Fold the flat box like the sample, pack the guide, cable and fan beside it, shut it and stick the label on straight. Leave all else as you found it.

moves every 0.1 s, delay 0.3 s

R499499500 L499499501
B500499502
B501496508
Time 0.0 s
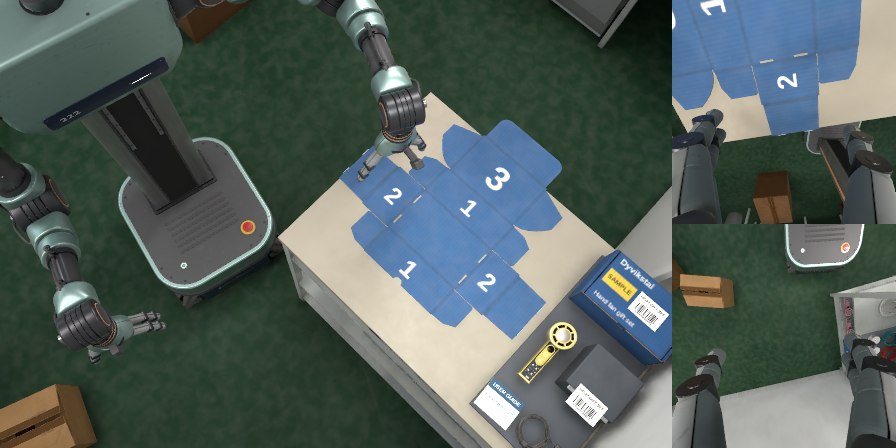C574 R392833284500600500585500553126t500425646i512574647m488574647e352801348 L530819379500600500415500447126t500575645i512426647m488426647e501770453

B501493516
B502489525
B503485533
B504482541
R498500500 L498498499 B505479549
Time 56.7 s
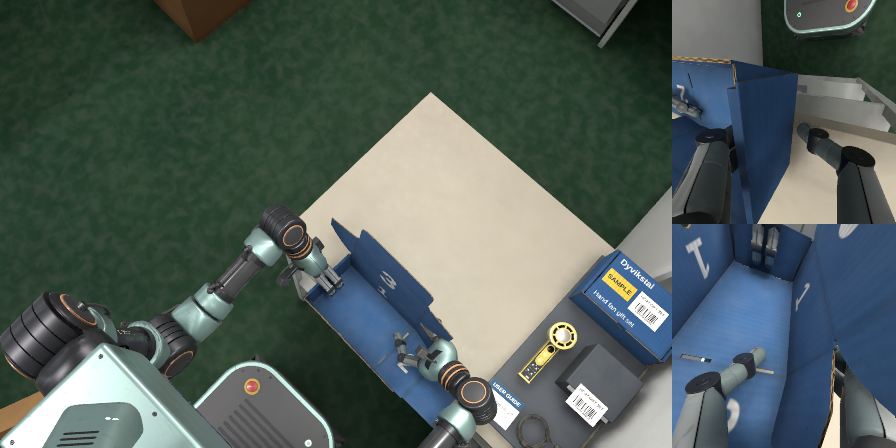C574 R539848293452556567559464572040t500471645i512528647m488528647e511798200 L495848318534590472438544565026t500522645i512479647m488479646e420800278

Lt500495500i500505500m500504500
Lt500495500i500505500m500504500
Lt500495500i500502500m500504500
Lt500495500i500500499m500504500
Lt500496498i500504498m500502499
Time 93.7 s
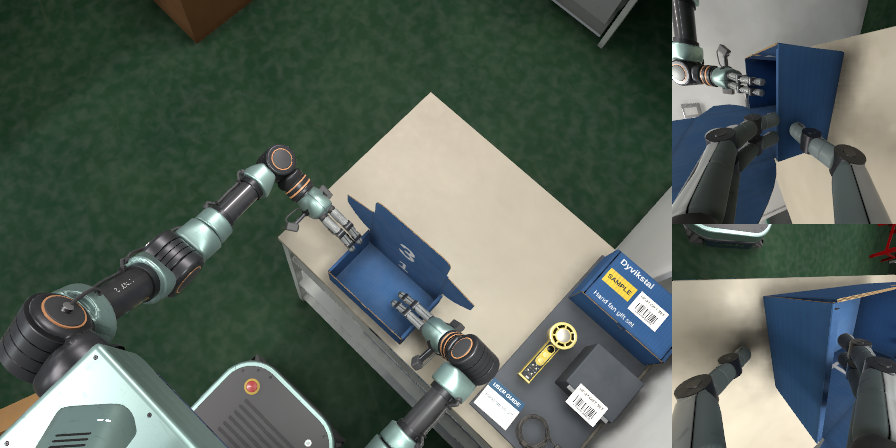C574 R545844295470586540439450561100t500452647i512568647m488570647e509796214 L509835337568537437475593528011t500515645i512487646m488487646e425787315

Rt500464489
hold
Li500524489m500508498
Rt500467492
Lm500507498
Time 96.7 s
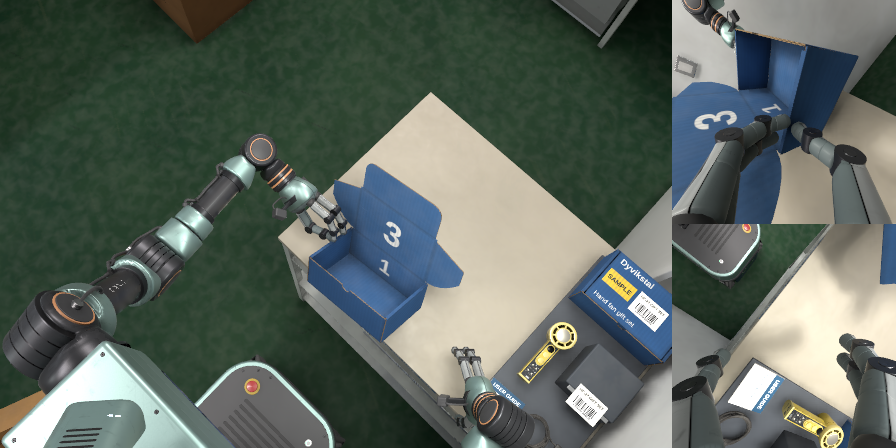C574 R563829261488595529503471596120t500431646i512568647m488568646e520795186 L500825339568537436445583490007t500517646i512498642m488487647e414791313

R532510481494531495500 L477495500467483526500
R525508487496523496500 L482497500474487521500t500502500
R512504494498512498500 L491499500486494511500
Li500499500
hold
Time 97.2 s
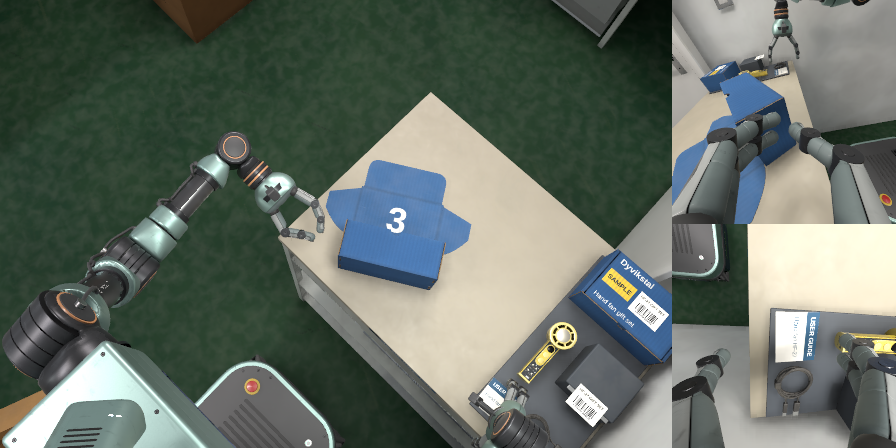C574 R583836246510599514563483576120t500431646i512568647m488568646e524793180 L487821340571532437430521432010t500514646i512487647m488487647e401792312

R499499499 L499499499
L500503507504501504500t500508500i500492500m500491500
L502512523510502512500t500514500i500486500m500485500
L512518531514505518500i500487500m500487500
L526519527515508521500
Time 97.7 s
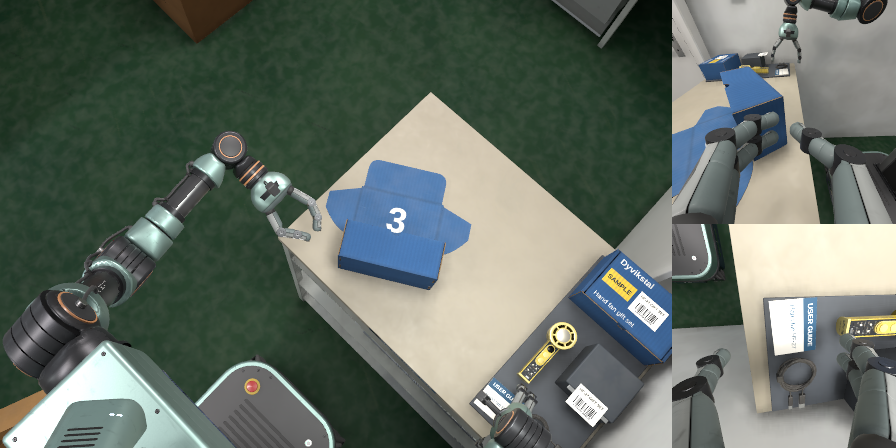C574 R585836246512599512567483572120t500431646i512568647m488568646e525792180 L486821340570532437431513429012t500515645i512486647m488486647e399792313

L537516516514510519500
L540512507511510516500
L536509501509509513500
L524504494506506508500
L513501488
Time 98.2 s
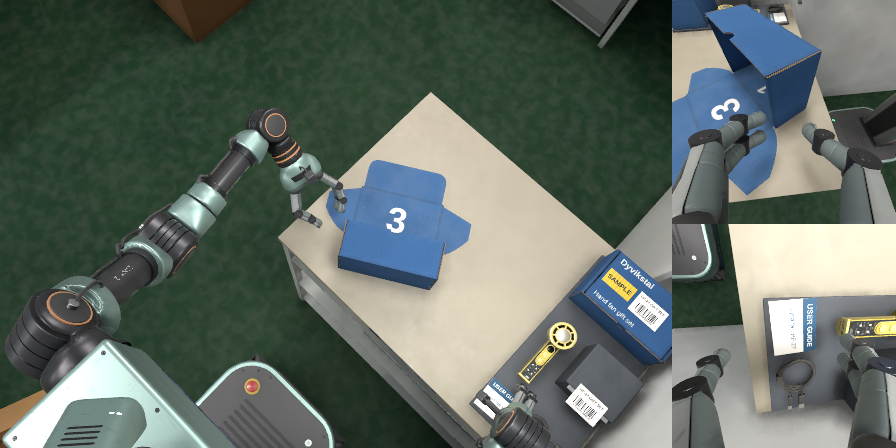C574 R585836246512599512567483572120t500431646i512568647m488568646e525792180 L498831353548565440420505441040t500529645i512472647m488472647e421783322

L506500486
L503500486501500500500
L501499486
L499499485
L493499486
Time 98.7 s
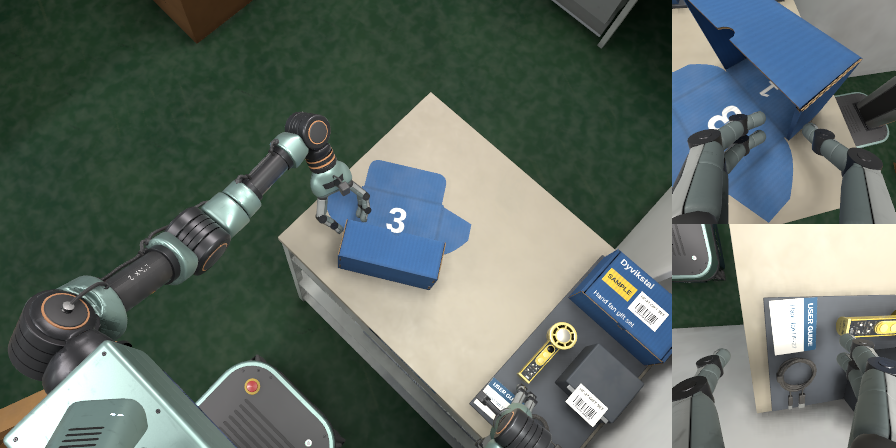C574 R585836246512599512567483572120t500431646i512568647m488568646e525792180 L508833348537573442415501447040t500529645i512472647m488472647e437776322

L489500486
L491500491
hold
hold
hold
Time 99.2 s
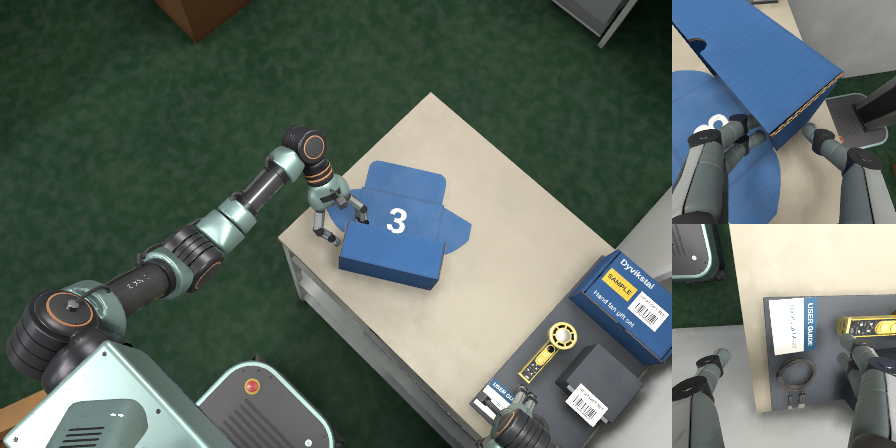C574 R585836246512599512567483572120t500431646i512568647m488568646e525792180 L506833341537573442415501447040t500529645i512472647m488472647e433783315

hold
hold
L497498499
hold
hold
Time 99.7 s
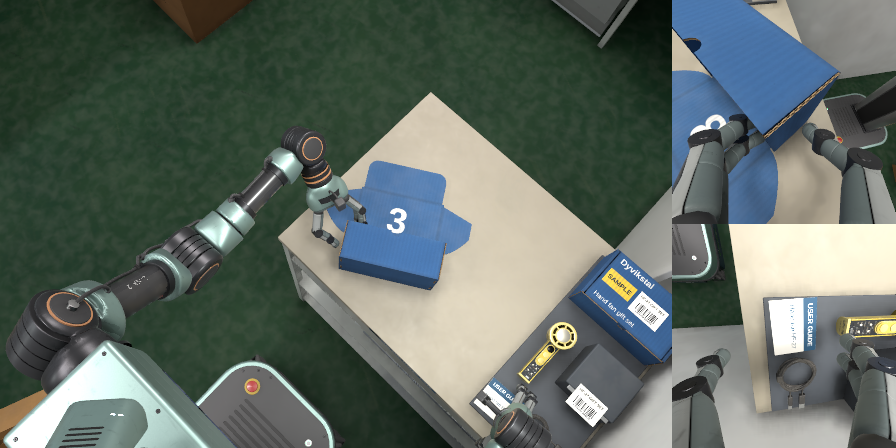C574 R585836246512599512567483572120t500431646i512568647m488568646e525792180 L506833341537573442415501447040t500529645i512472647m488472647e432784315

hold
Lt500495500i500505500m500506500
L499498500
Lt500495500i500505500
Lt500495500i500505500m500506500
Lt500495500i500505500m500506500
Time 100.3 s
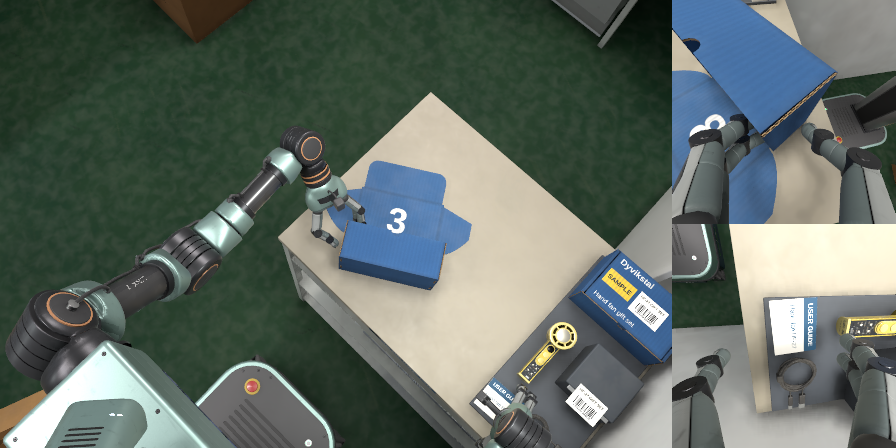C574 R585836246512599512567483572120t500431646i512568647m488568646e525792180 L505833341537573442415501447035t500527645i512474647m488475647e432784314

Lt500495500i500505500m500506500
Lt500495500i500505500m500506500
Lt500498500i500505500m500501500
Lt500501500i500505500
Li500506500
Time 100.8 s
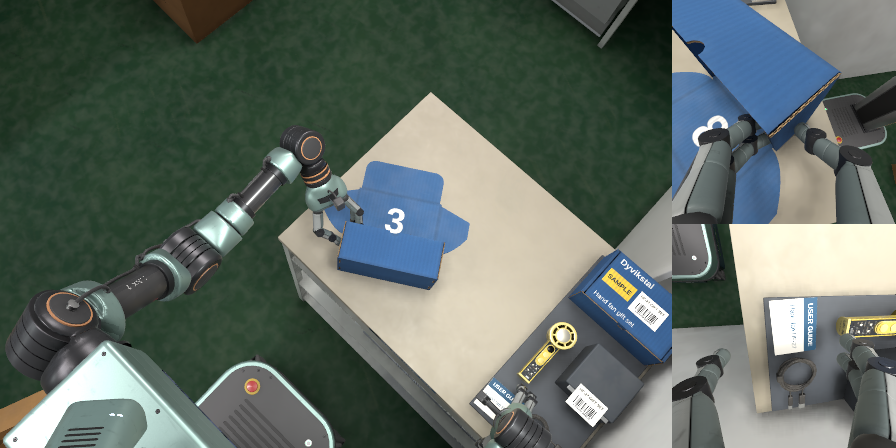C574 R585836246512599512567483572120t500431646i512568647m488568646e525792180 L505833341537573442415501447021t500520645i512481647m488482647e432784315

Li500506500m500501499
Li500506500
L499499499i500506500
Li500506500
Lt500494498i500504498m500505499
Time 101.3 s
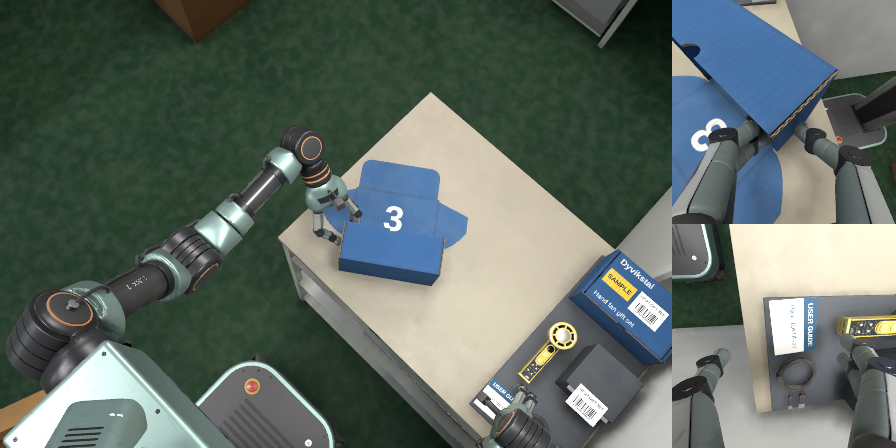C574 R585836246512599512567483572120t500431646i512568647m488568646e525792180 L505833341537573442415501447017t500520646i512489647m488483647e432784315

Lt500488496i500507496m500509497
Lt500484494i500509495m500513496
hold
Lt500489496i500509496
Li500510495
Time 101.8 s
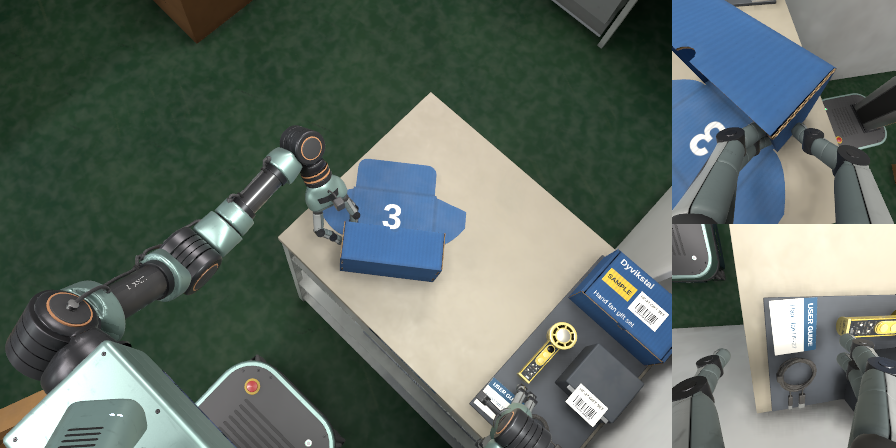C574 R585836246512599512567483572120t500431646i512568647m488568646e525792180 L505833341537573442415501447009t500517645i512496645m488485646e432784314

Lt500489496m500505498
Li500511495
L500497500503502499500
L502493501509506497500
L503491500514509496500
L503490498516509495500
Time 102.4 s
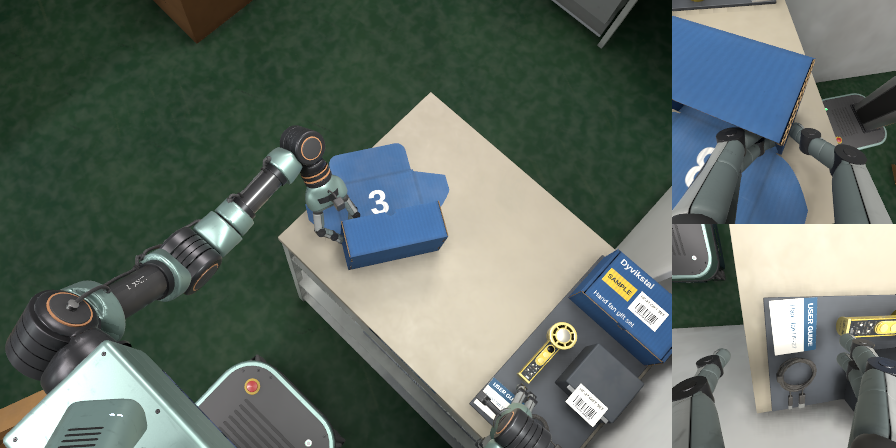C574 R585836246512599512567483572120t500431646i512568647m488568646e525792180 L505833341536573442415501447003t500514644i512497645m488490645e432784314

R499498499 L501491495516508494500
L499492495516508493500
L499493494516508493500i500513494
L498494494516507492500
L498496493516506492500
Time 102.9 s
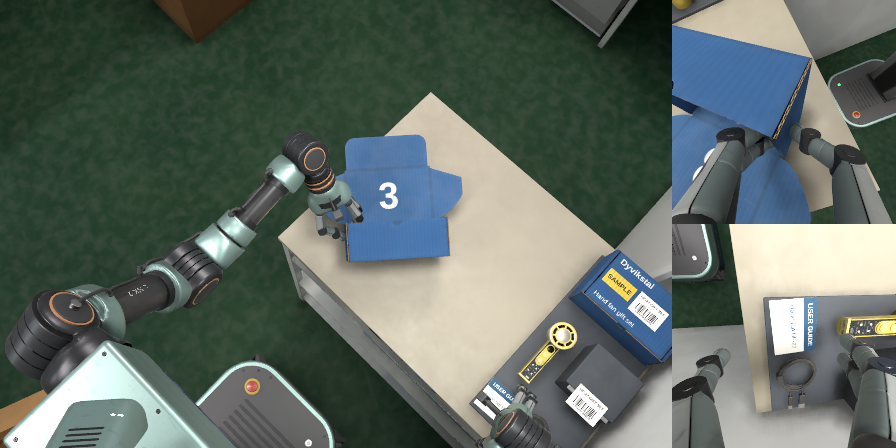C574 R585836246512599512567483572120t500431646i512568647m488568646e525792180 L507829341536583457409520463003t500513644i512496646m488490645e432788309

L497497492516506491500
L497498492516506491500
L496499492516505491500
L496501492516505490500
L496502492515505490500
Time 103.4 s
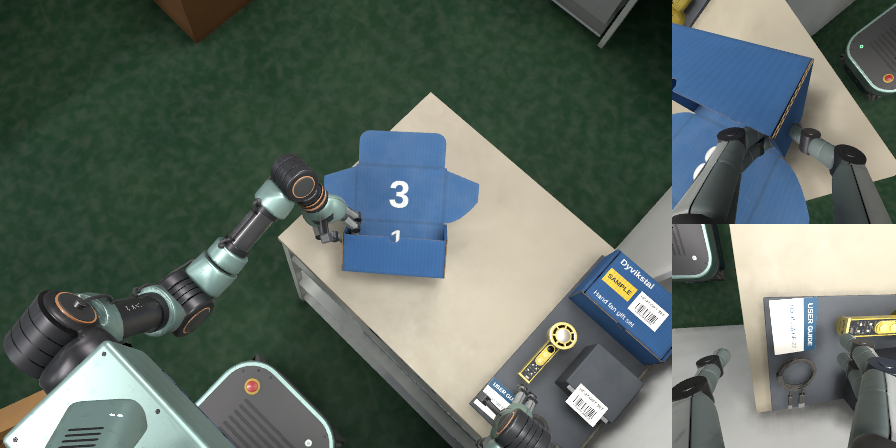C574 R585836246512599512567483572120t500431646i512568647m488568646e525792180 L506827338544587478410541483003t500513644i512496646m488490645e427795297

L496503492515505490500
L496505492515505489500
L496506492515505488500i500513493m500506499
L497507493514505489500
L497508493514505489500
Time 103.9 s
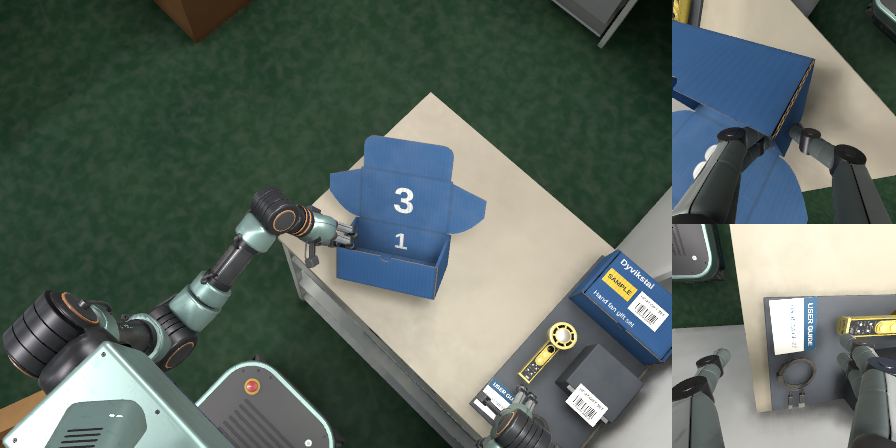C574 R585836245512599512567483572120t500431646i512568647m488568646e525792180 L505828335558581497419558505003t500513644i512496646m488490645e420800281

L497510493515505488500
L498511493514504487500
L498512494514504487500
L499513494514504487500
L500514495514505487500
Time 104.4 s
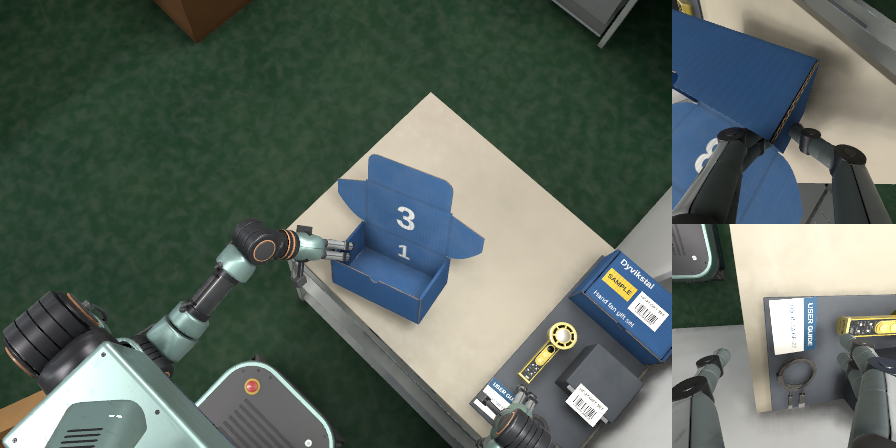C574 R585836245512599512567483572120t500431646i512568647m488568646e525792180 L504832332572568509432568527003t500513644i512497645m488489646e409802268

L499512497510503491500i500513493m500507497
L499506499505501495500
hold
hold
hold
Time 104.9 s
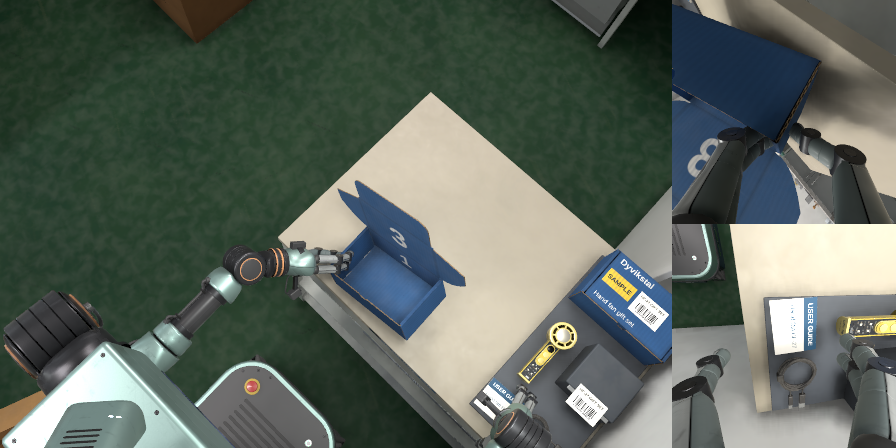C574 R585836245512599512567483572120t500431646i512568647m488568646e525792180 L505839329586548518450572548003t500514644i512497645m488490646e401801261

L497498501503501503500
L495497502506501506500
L494496502507500508500
L495496502506500508500
L495497502506501507500
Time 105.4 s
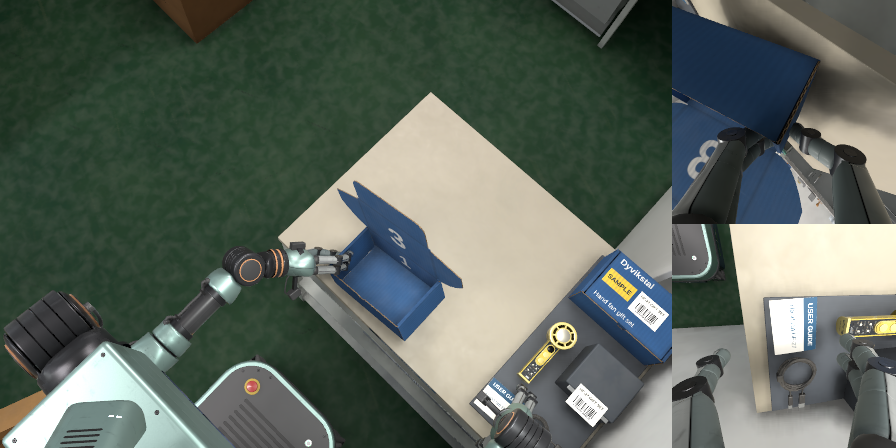C574 R585836246512599512567483572120t500431646i512568647m488568646e525792180 L504839329585548519450569551003t500514644i512497645m488490646e400801261

L495497502506501506500
L496498501504500504500
hold
hold
L499499500
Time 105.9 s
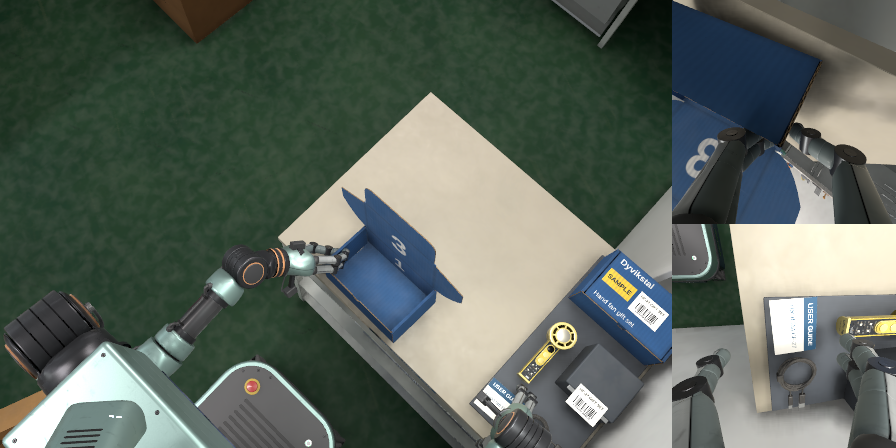C574 R585836245512599512567483572120t500431646i512568647m488568646e525792180 L502838331579557524442556559003t500514644i512498645m488490646e402801258

Lt500492497i500509495m500506497
Lt500497499i500503498m500502499
Lt500501500i500499500m500499500
Lt500502500i500498500m500498500
Lt500503500i500497500m500497500
Lt500504500i500496500m500496500
Lt500514500i500480500m500487499
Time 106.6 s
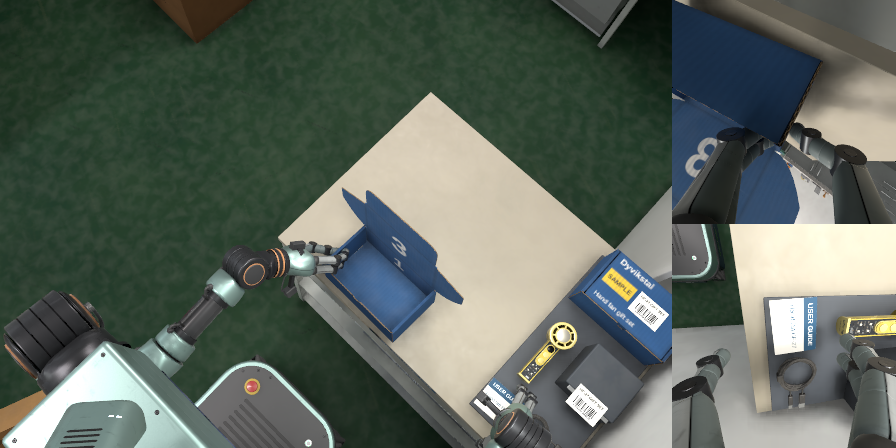C574 R585836245512599512567483572120t500431646i512568647m488568646e525792180 L502838331578557524441555559005t500515645i512496645m488488646e403800258

Lt500515501i500480501m500485500
Lt500509500i500483501m500489500
L499499499t500502500i500491501
Lt500499500m500499500
hold
